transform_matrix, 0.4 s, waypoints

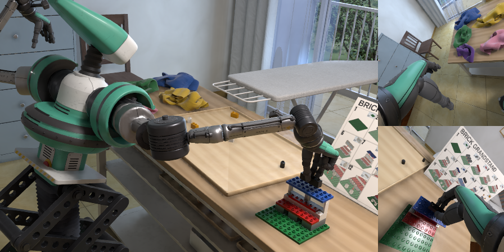R 364 -705 130, 1 1 -100, 100 -7 1, 11, tips 16 32 124, 23 58 125, 6 57 126, -10 43 56, -22 42 50. L 196 471 289, -2 0 -100, -90 -43 2, 96, tips 15 12 123, 21 -106 124, 4 -106 125, -13 -107 122, -28 -104 102. Base. Camera -658 -1230 719, 66 65 -39, 72 -70 5
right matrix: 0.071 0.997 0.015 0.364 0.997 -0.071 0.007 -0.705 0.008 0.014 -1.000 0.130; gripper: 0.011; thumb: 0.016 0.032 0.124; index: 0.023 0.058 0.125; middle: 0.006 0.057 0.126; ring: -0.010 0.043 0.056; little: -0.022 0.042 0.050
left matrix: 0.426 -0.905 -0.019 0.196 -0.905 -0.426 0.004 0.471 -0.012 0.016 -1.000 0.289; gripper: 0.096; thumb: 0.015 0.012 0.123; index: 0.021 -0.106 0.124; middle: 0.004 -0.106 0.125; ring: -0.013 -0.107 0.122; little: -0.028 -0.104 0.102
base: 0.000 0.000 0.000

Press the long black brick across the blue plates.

right matrix: 0.072 0.997 0.012 0.362 0.997 -0.072 0.003 -0.708 0.004 0.012 -1.000 0.127; gripper: 0.000; thumb: 0.016 0.047 0.119; index: 0.023 0.052 0.123; middle: 0.006 0.048 0.122
left matrix: 0.426 -0.904 -0.020 0.196 -0.905 -0.426 0.004 0.470 -0.012 0.016 -1.000 0.289
